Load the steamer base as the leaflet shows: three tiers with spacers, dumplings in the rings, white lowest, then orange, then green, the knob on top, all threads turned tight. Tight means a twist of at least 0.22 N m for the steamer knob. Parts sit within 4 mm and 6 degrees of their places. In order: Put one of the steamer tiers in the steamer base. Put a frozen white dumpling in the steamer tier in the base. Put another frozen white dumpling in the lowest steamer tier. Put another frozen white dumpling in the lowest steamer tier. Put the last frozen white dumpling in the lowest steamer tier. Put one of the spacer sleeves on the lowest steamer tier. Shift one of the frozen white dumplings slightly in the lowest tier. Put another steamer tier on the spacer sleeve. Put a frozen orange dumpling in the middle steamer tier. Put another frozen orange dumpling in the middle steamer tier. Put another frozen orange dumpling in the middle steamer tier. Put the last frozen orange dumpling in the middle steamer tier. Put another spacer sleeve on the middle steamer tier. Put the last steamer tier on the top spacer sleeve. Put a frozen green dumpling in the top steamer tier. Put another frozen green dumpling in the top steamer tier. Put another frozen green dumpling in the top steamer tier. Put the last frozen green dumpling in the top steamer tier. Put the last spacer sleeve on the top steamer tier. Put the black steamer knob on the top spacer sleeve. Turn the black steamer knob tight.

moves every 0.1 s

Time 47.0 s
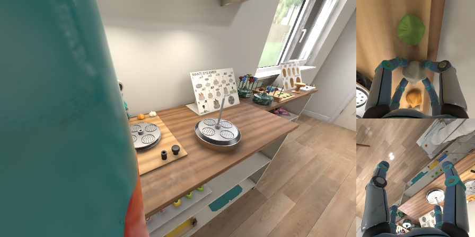C532 R583480256500600499449500586126t500427623i572500623m500572623r428500623e601459193 L415594406491598516404487527045t500527623i530500623m500468623r471500623e405507335 E560532

L512468476
L513479474
L512490477
L507496487
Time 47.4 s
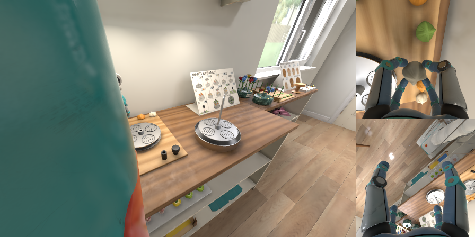C532 R583480256500600500449500586126t500427623i572500623m500572623r428500623e601459193 L421585396491598516405487527045t500527623i530500623m500469623r471500623e396499331 E560532

hold
hold
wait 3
L500499500
hold
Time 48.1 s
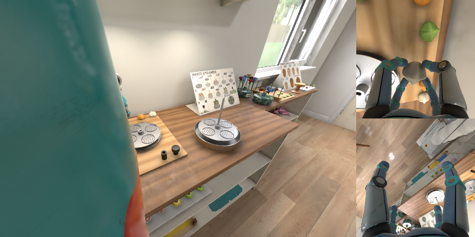C532 R583480256500600500449500586126t500427623i572500623m500572623r428500623e601459193 L421585395491598516404487527044t500527623i530500623m500469623r471500623e395499330 E560532

hold
L500499500 B501500500
B508500500
B520500500
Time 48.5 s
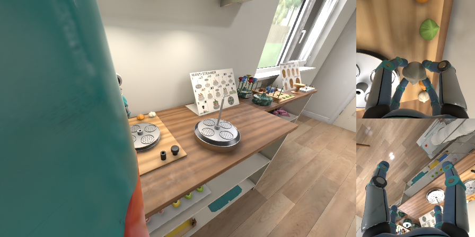C532 R583480256500600500449500586126t500427623i572500623m500572623r428500623e601459193 L422585395491598516404487527044t500527623i530500623m500469623r471500623e396499331 E560532

B533500500
B544500500
B553500500
B559500500
